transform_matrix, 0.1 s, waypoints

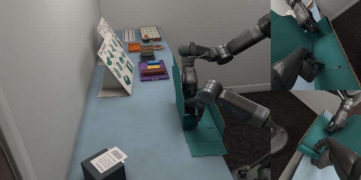R 469 -102 962, -1 -13 -99, 6 99 -13, 30, tips 15 25 124, 23 70 125, 7 70 125, -10 40 66, -21 39 59. L 507 100 944, 9 2 -100, -28 96 -1, 0, tips 17 -37 106, 19 -51 109, 6 -45 62, -10 -42 56, -22 -42 51. Base. Camera 747 1003 1617, 1 -88 -48, -100 4 -8
right matrix: -0.998 0.058 -0.011 0.469 0.059 0.989 -0.134 -0.102 0.003 -0.135 -0.991 0.962; gripper: 0.030; thumb: 0.015 0.025 0.124; index: 0.023 0.070 0.125; middle: 0.007 0.070 0.125; ring: -0.010 0.040 0.066; little: -0.021 0.039 0.059
left matrix: -0.955 -0.284 0.089 0.507 -0.283 0.959 0.020 0.100 -0.091 -0.006 -0.996 0.944; gripper: 0.000; thumb: 0.017 -0.037 0.106; index: 0.019 -0.051 0.109; middle: 0.006 -0.045 0.062; ring: -0.010 -0.042 0.056; little: -0.022 -0.042 0.051
base: 0.000 0.000 0.000

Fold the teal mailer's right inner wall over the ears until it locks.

right matrix: -0.998 0.066 -0.011 0.469 0.067 0.986 -0.151 -0.102 0.001 -0.152 -0.988 0.954; gripper: 0.026; thumb: 0.015 0.030 0.124; index: 0.023 0.071 0.125; ring: -0.010 0.040 0.065
left matrix: -0.954 -0.286 0.089 0.508 -0.285 0.958 0.021 0.100 -0.091 -0.005 -0.996 0.941; thumb: 0.022 -0.060 0.091; index: 0.024 -0.029 0.090; middle: 0.006 -0.045 0.063; ring: -0.009 -0.041 0.057; little: -0.021 -0.042 0.051
